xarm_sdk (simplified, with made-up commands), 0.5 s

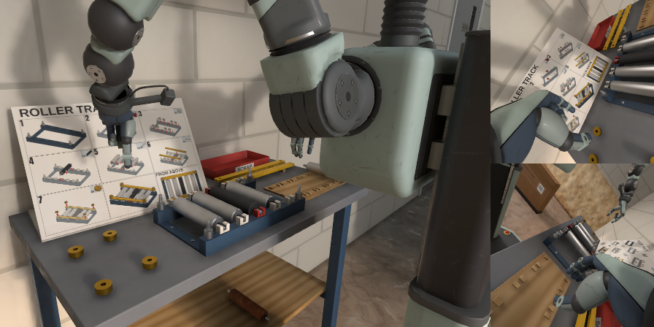R 368 -205 116, -1 1 -100, 1 100 1, 41, tips 12 12 105, 20 66 106, 5 66 105, -8 34 56. L 400 336 192, 0 -1 -100, -91 42 0, 29, tips 13 -11 104, 12 -67 105, 5 -37 62, -8 -34 55. Base. Camera -191 614 375, 67 -68 -29, -71 -71 2
right.set_servo_cartesian([368.3, -204.6, 116.0, 179.7, -0.4, 179.4])
right.set_gripper_position(430)
right.move_thumb(12.3, 12.4, 104.5)
right.move_index(20.1, 65.7, 105.6)
right.move_middle(5.4, 65.9, 104.8)
right.move_ring(-8.3, 33.6, 55.6)
left.set_servo_cartesian([399.7, 335.7, 192.4, -179.9, -0.7, -115.1])
left.set_gripper_position(301)
left.move_thumb(12.6, -10.7, 104.3)
left.move_index(12.3, -67.2, 105.5)
left.move_middle(4.8, -36.5, 62.0)
left.move_ring(-8.4, -33.8, 55.2)
base.move(0.0, 0.0, 0.0)

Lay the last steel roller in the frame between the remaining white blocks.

right.set_servo_cartesian([369.9, -330.9, 93.6, 180.0, -0.4, 179.9])
right.set_gripper_position(434)
right.move_thumb(12.2, 12.2, 104.5)
right.move_index(20.1, 65.5, 105.6)
right.move_middle(5.4, 65.8, 104.9)
right.move_ring(-8.3, 33.6, 55.7)
left.set_servo_cartesian([399.8, 335.4, 192.5, -179.9, -0.7, -115.1])
left.move_thumb(12.5, -10.2, 104.5)
left.move_index(12.4, -67.1, 105.4)
left.move_middle(4.8, -36.7, 61.5)
left.move_ring(-8.4, -33.6, 54.5)
